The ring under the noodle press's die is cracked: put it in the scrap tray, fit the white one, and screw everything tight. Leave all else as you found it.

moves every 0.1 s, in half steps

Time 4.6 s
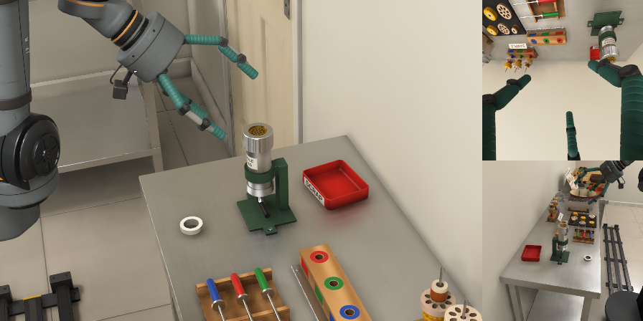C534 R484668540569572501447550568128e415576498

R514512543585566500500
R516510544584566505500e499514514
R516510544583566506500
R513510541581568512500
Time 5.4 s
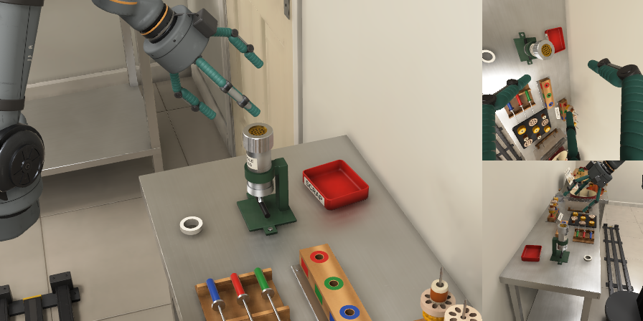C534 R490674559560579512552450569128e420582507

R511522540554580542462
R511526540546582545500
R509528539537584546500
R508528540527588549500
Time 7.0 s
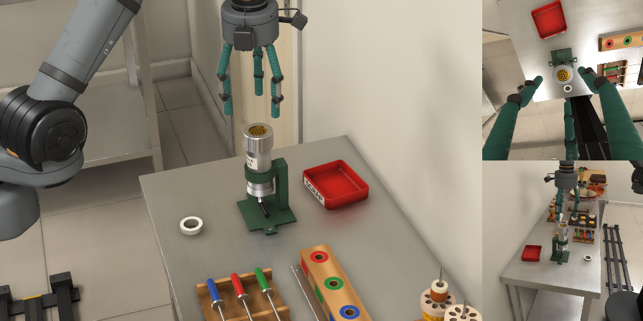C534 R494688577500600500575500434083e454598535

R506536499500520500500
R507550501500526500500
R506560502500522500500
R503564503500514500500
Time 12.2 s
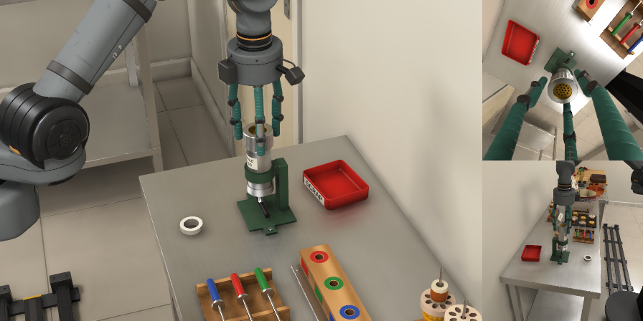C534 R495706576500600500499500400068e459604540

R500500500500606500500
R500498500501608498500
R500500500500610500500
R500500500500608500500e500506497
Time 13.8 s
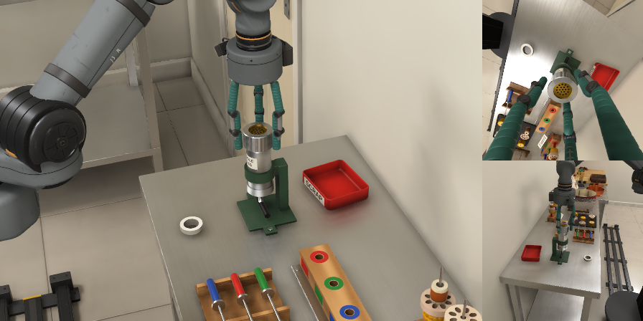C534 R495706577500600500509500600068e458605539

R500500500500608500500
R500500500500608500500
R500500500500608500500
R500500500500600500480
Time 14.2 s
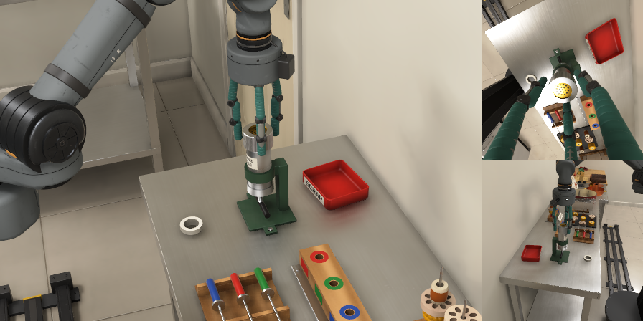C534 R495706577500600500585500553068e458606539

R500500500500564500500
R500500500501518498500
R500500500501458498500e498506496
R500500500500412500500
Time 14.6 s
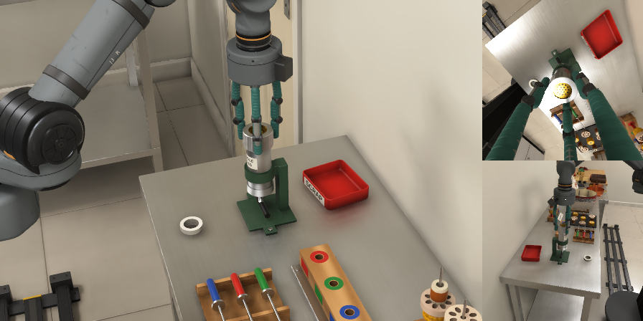C534 R495706577500600500583500556057e458606538

R500500500500392500500
R500500500500390500500
R500500500500390500500
R500500500500392500500
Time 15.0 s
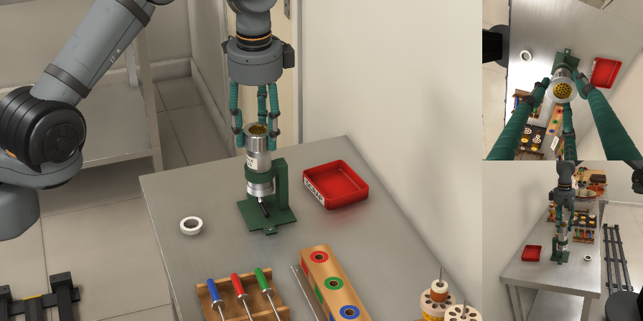C534 R495706577500600500514500599057e458605539

R500500500500390500500
R500500500500390500500
R500500500500390500500
R500500500500390500500
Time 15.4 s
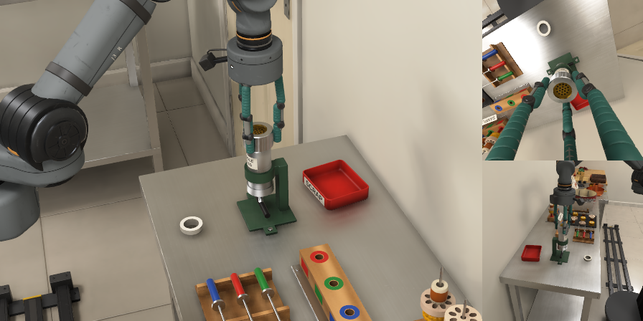C534 R495706577500600500435500576057e458604539

R500500500500390500500e500502500
R500500500500392500500
R500500500500390500500
R500500500500390500500
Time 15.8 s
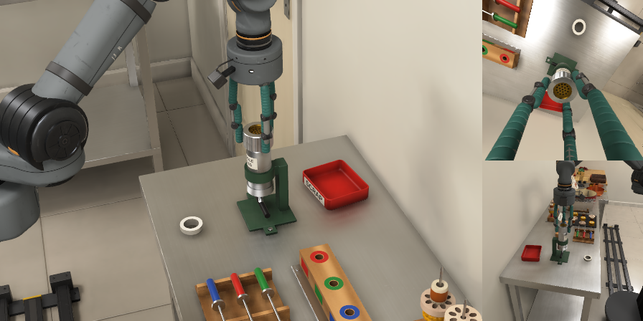C534 R495706577500600500400500503057e458604539

R501500498500390500500
R501500498500392500500
R501500498500392500500e498502496
R501500498500390500500
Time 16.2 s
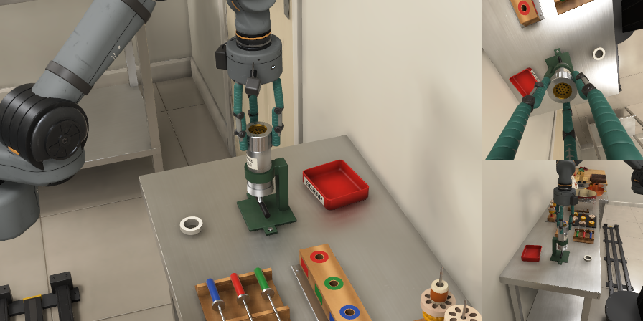C534 R495706577500600500431500428057e458604539

R501500498500390500500
R501500498500390500500
R501500498500392500500
R501500498500400500500
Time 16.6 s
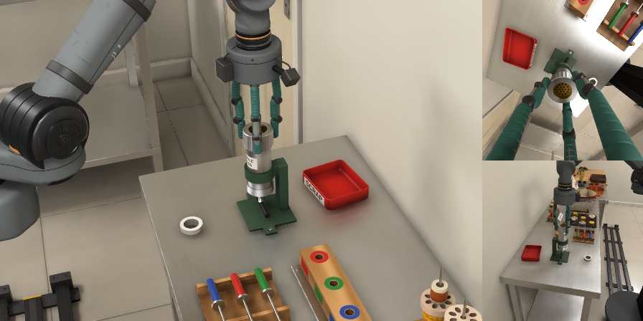C534 R495706577500600500506500400057e458603540

R501500498500438500500
R501500498500478500500
hold
hold
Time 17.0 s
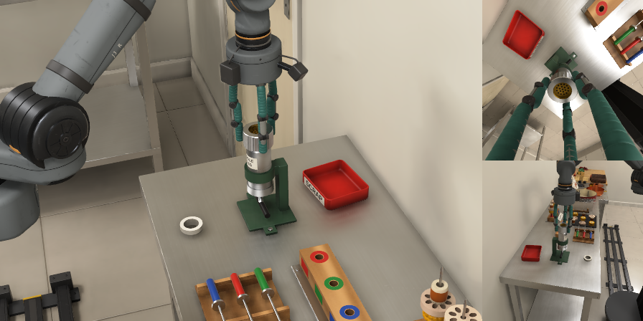C534 R495706577500600500525500403057e458603540

R501500498500502500511
R501500498500510500500
R500500500500548500500
R499500502500588500500e498510496
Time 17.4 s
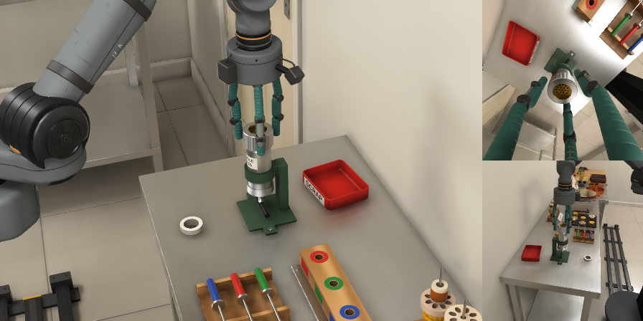C534 R495706576500600500500500400068e458603540

R499500502500606500500
R498500499500610500500
R500500500500610500500
R502500501500608500500
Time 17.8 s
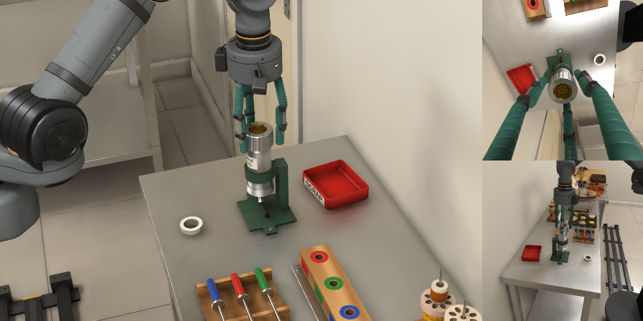C534 R495706576500600500426500433068e458604539

R499500502500608500500
R499500502500608500500
R500500500500608500500
R500500500501610498500
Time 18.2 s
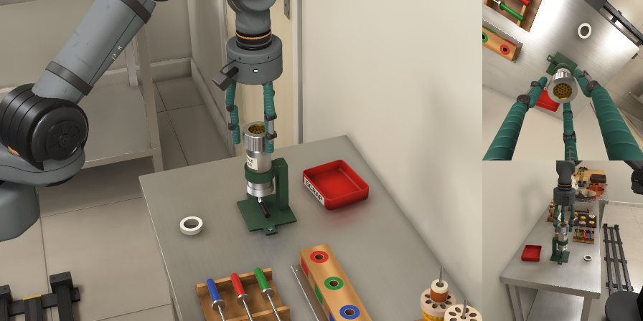C534 R495706577500600500400500509068e458604540

R500500500501608498500
R500500500500608500500e500506497
R500500500500610500500
R500500500500608500500
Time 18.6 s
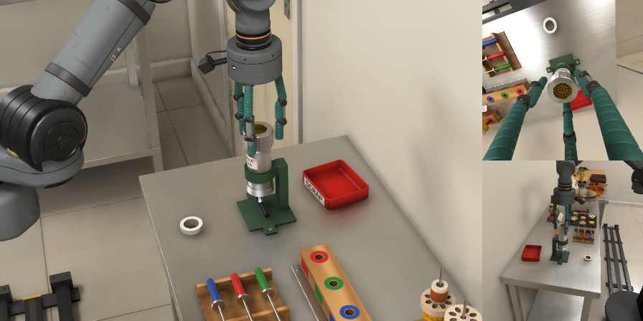C534 R495706577500600500440500580068e458605539

R500500500500608500500
R500500500501608498500
R500500500501610498500
R500500500500608500500e498506496
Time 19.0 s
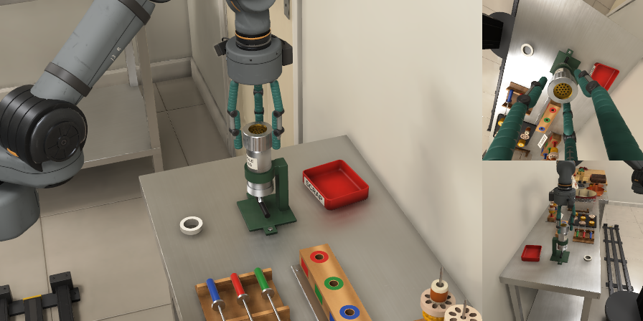C534 R495706577500600500519500598068e458605539

R500500500500608500500
R500500500500608500500
R500500500501608498500
R500500500500602500480
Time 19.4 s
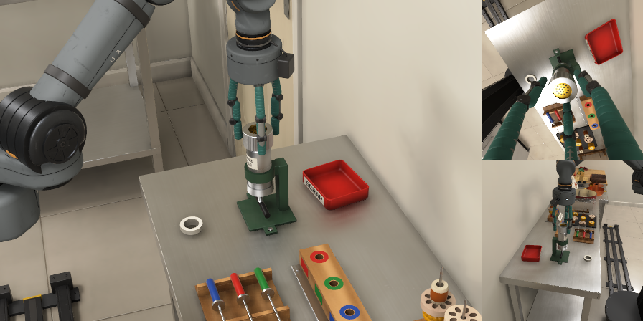C534 R495706577500600500579500561068e458605539

R498500499500566500500
R500502500500518500500
R500500500500458500500
R501500498500412500500e501504498
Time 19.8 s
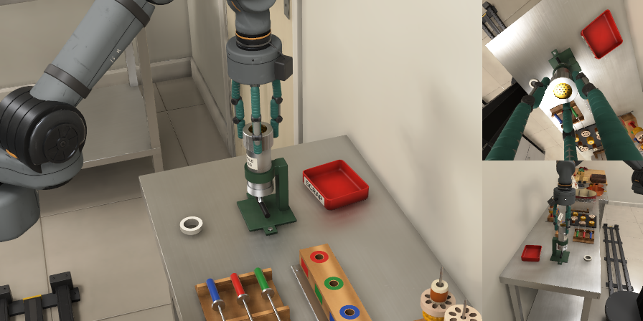C534 R495706577500600500583500556057e458605539

R500500500500392500500
R500500500500388500500
R500500500500390500500
R500500500500390500500
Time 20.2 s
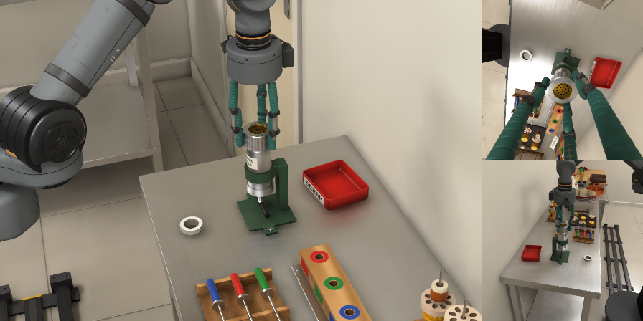C534 R495706577500600500513500599057e458605539

R500500500500390500500
R500500500500390500500
R500500500500392500500
R500500500500392500500e498504496
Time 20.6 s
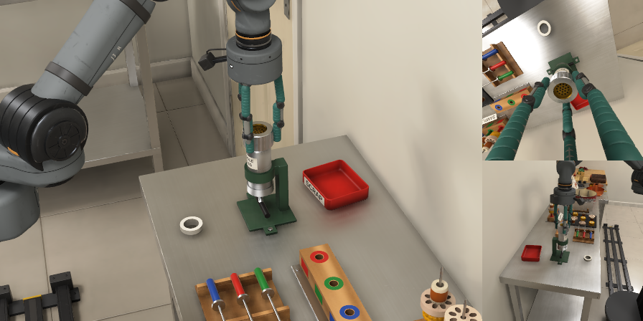C534 R495705577500600500435500576057e458604539

R500500500500392500500
R500500500500390500500
R500500500500390500500
R500500500500392500500
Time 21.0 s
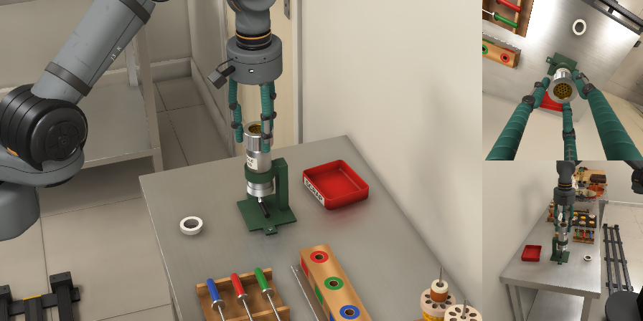C534 R495705577500600500400500503057e458604539

R500500500500392500500
R500500500500390500500
R500500500500390500500
R500500500500390500500
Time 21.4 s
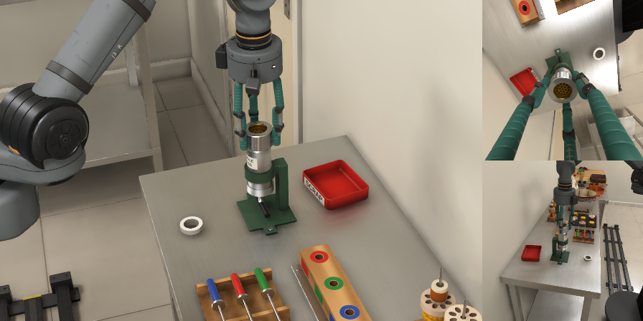C534 R495705577500600500431500428057e458603539

R500500500500390500500
R500500500500390500500e498504496
R498500499500390500500
R498500499500398500500
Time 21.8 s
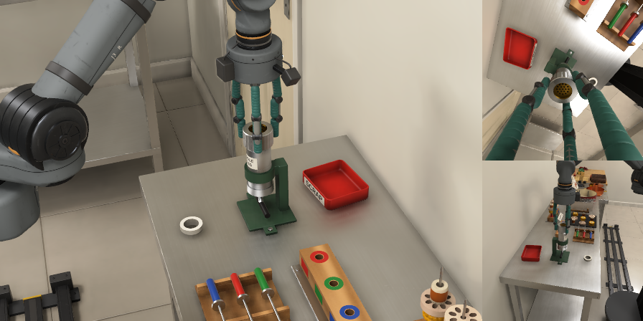C534 R495705577500600500507500400057e458604539

R500502500500438500500
R500502500500478500500
hold
hold
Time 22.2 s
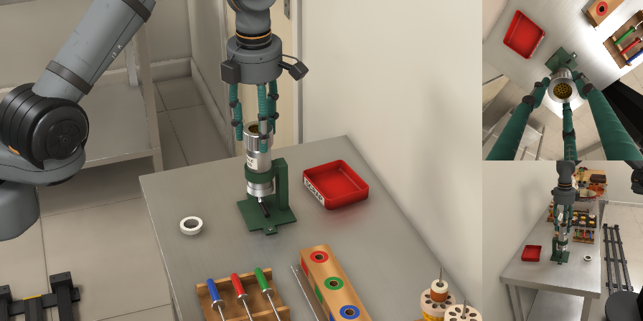C534 R495705577500600500525500403057e458604539

R500502500500502500511
R500502500500510500500
R500500500500548500500
R500498500500588500500
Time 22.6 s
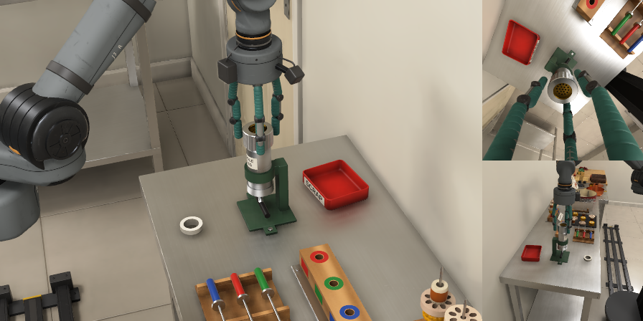C534 R495705577500600500500500400068e458604539

R500500500500606500500
R500500500500608500500
R500500500500610500500e500506497
R500500500500610500500
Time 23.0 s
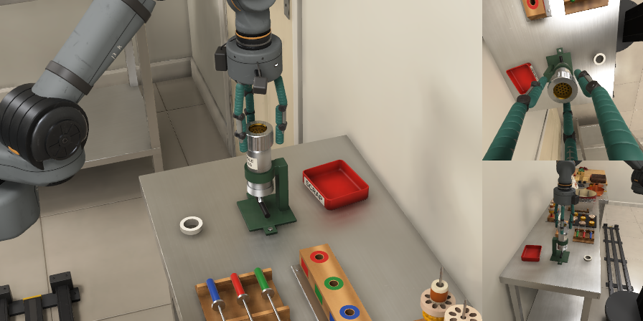C534 R495705577500600500426500433068e458604539

R501500498500608500500
R500500500500608500500
R500500500500608500500
R500500500500608500500
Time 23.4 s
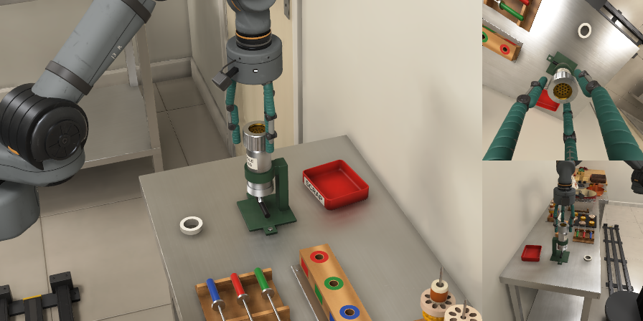C534 R495705577500600500400500509068e458604539

R500500500500610500500
R500500500500608500500e498506496
R500500500500606500500
R500500500501608498500
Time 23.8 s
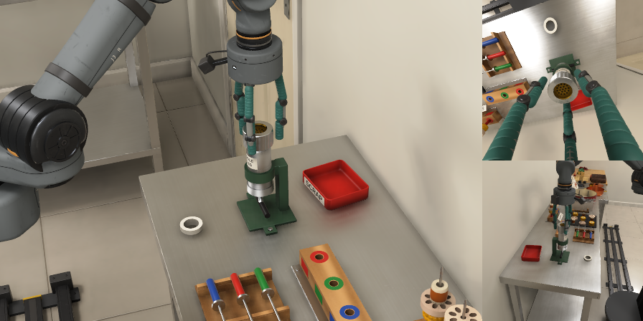C534 R495705576500600500440500580068e458605539

R500500500501610498500
R500500500500610500500
R500500500500608500500
R500500500500608500500e500506497
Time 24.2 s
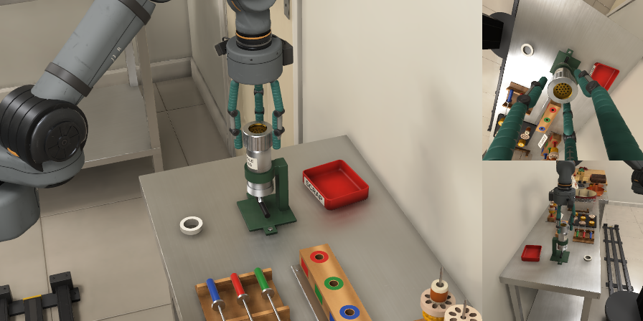C534 R495706577500600500519500598068e458605539

R500500500500608500500
R500500500500608500500
R499500502501608498500
R499500502501600498480
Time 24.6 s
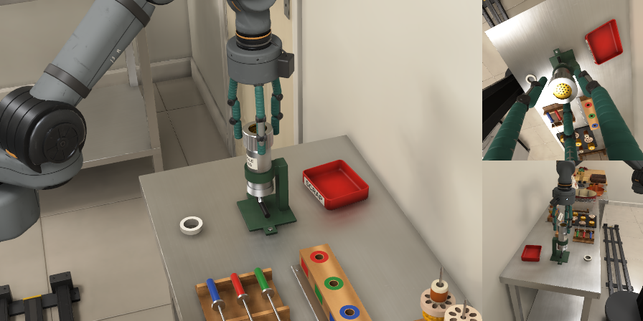C534 R495705577500600500585500553068e458605539

R500500500500564500500
R501500498500518500500
R500500500500460500500
R500500500500412500500e498504496
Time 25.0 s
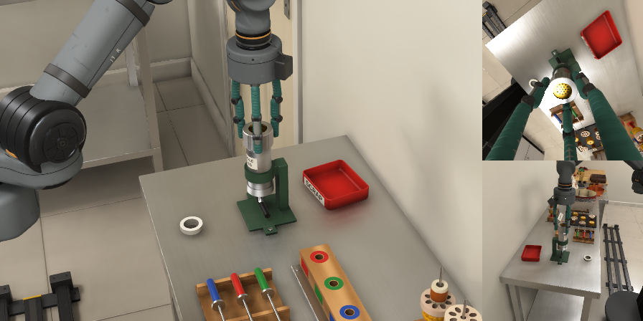C534 R495705577500600500583500556057e458605538

R500500500500394500500
R500500500500392500500
R500498500500390500500
R500498500500390500500
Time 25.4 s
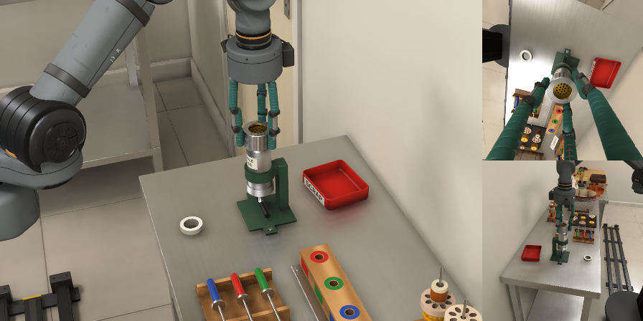C534 R495705577500600500513500599057e458605538

R500498500500390500500
R500496500500390500500
R500496500500392500500
R500496500500390500500
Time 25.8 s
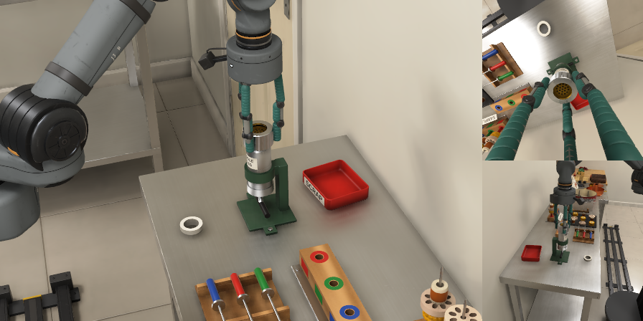C534 R495705577500600500435500576057e458604539

R500496500500390500500
R500494500500390500500e500500500
R500494500500392500500
R500494500500392500500
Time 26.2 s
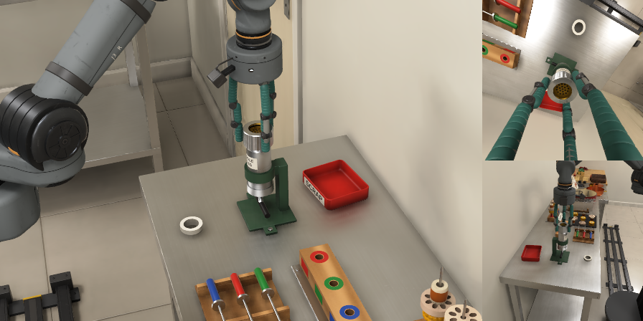C534 R495705577500600500400500503057e458604539

R500494500500390500500
R500492500500390500500
R500492500500390500500
R500492500500392500500e498504496
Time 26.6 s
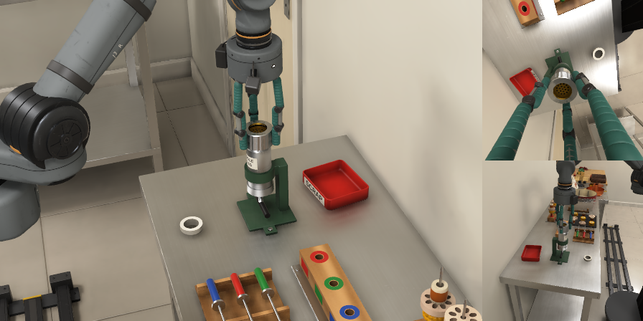C534 R495705577500600500424500436057e458603539

R500492500500390500500e498502496
R500492500500392500500
R500496500500390500500
R498502499500398500500
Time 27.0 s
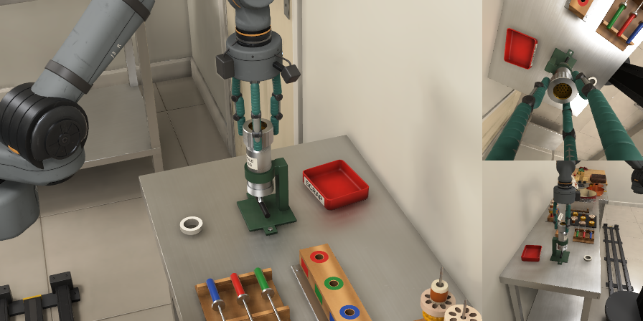C534 R495704577500600500507500400057e458603539

R500502500500436500500
R498500499
hold
hold
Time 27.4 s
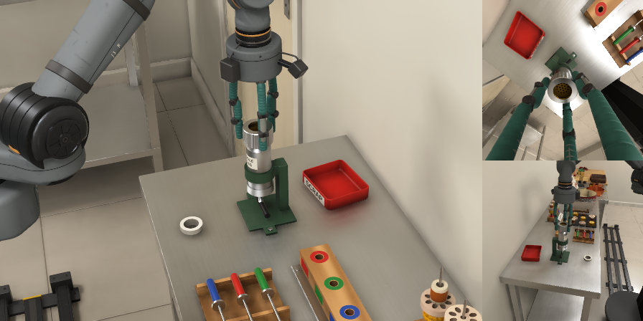C534 R495704577500600500525500403057e458603539

R500488500
R500476500
R500466500
R500462500
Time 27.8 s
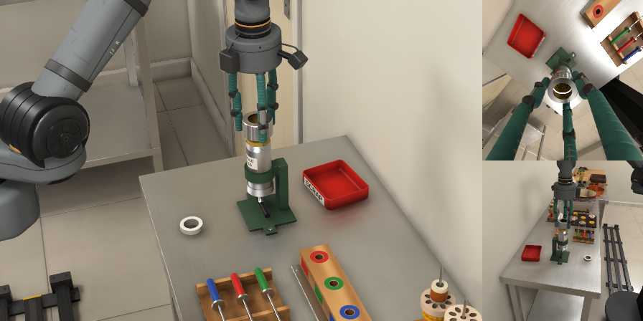C534 R495699577500600500524500403057e457601538

R500464500
R500472500
R500484500
hold
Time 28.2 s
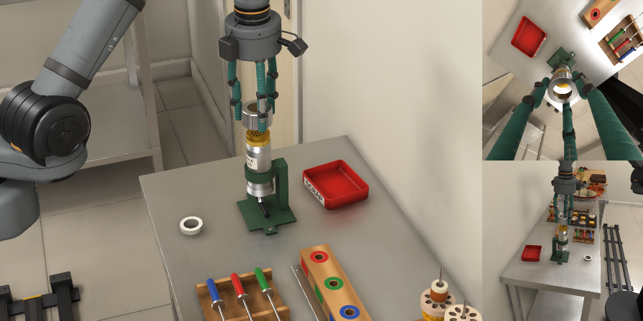C534 R495694577500600500524500403057e456598538

hold
hold
R494498485
R491498467
R486500442500508500500
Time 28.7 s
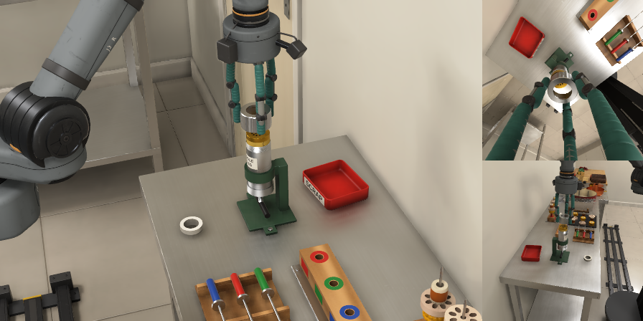C534 R494694573500600500524500403057e455597535

R480506424500518500500
R478524417500528500500
R478542420499536502500
R484564438500540503500e502516466
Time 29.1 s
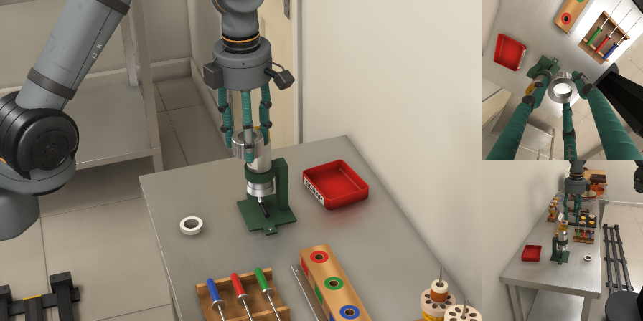C534 R490699556501600500504500400057e452593523

R489582460500540503500e514534486
R495594478500540500500
R498596493498540499500
R498596499500542500500
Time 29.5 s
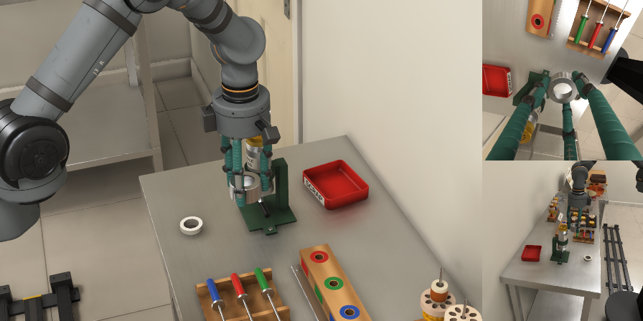C534 R488719550500600500473499404057e457603524

R500594500501540498500
R500588500501532498500
R502578501501522498500
R502566501
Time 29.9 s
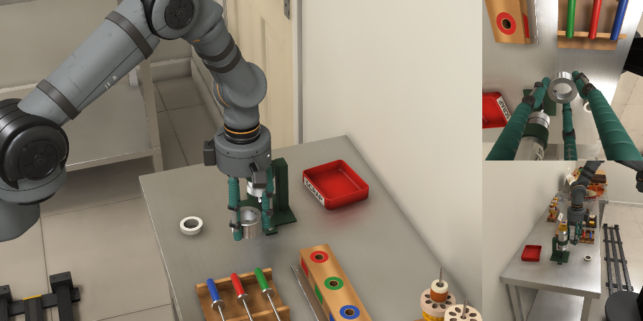C534 R488739550500600500450500413057e463616529

R500552500500502500500e509544505
R500536500e506530505
R498524499e506518505
R500514500e503512503
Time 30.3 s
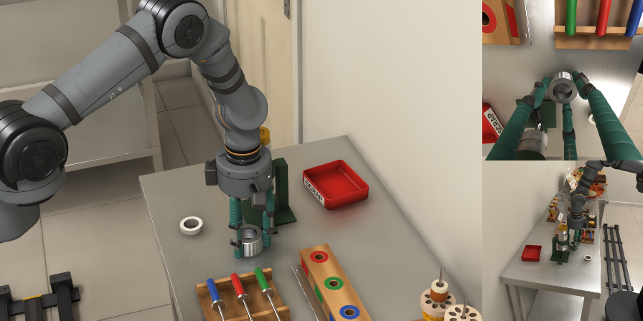C534 R488749550500600500449500414057e465624530

R502504501e502506501
R498504499
R500502500500500500518
hold
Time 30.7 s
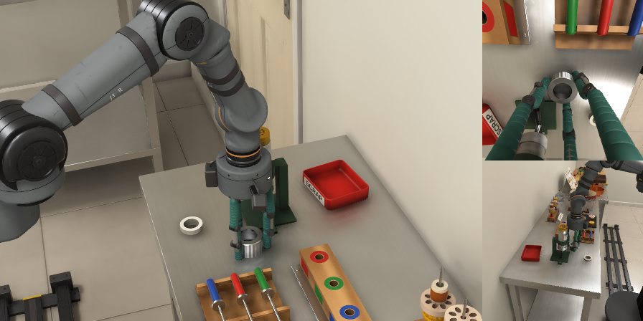C534 R488749550500600500449500414059e465625531

hold
hold
hold
hold
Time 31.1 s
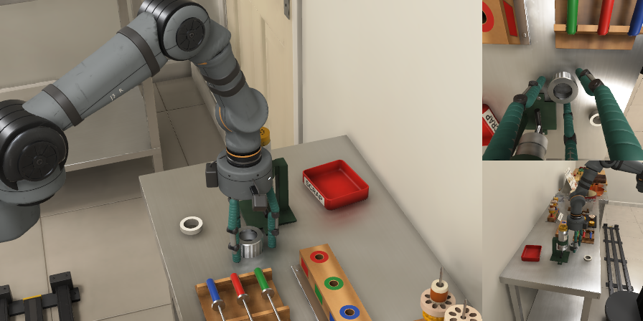C534 R488749550500600500449500414075e465625531

hold
hold
R498480499
R498458499
R498432499500498500500
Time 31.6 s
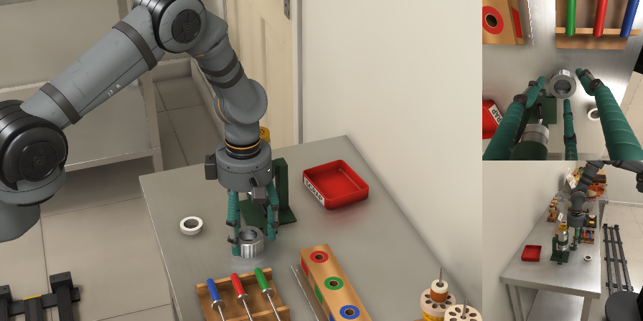C534 R488743550500600500450500414075e464621530

R500412500500494500489
R500400500500488500500
R500396500499484502500
R499394502499484502500
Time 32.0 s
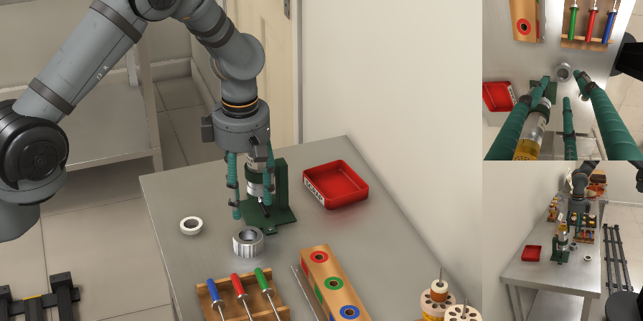C534 R488721550500600500458501409064e458605525

R499396504499484502500
R503398518499484502500
R510404535499484502500
R516424562499484502500
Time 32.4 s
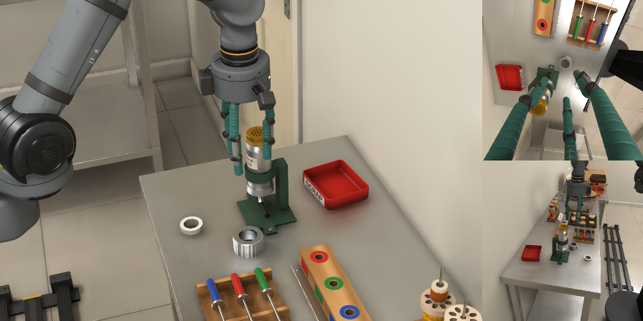C534 R490699555500600501469501405064e451594522

R522448583499486502500
R523472592498488499500
R521494587498490499500
R516520562
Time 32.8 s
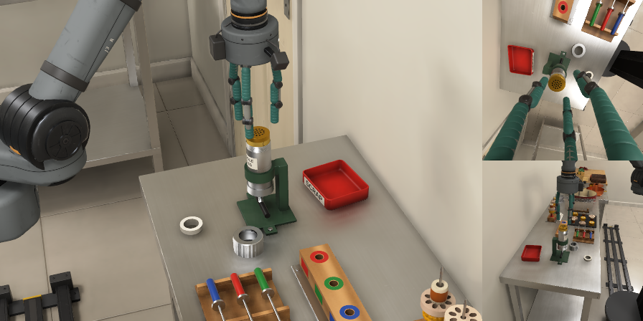C534 R494694572500600500477500403064e454596534

R510538535
R505538512
R500526503501500498472
R498514499
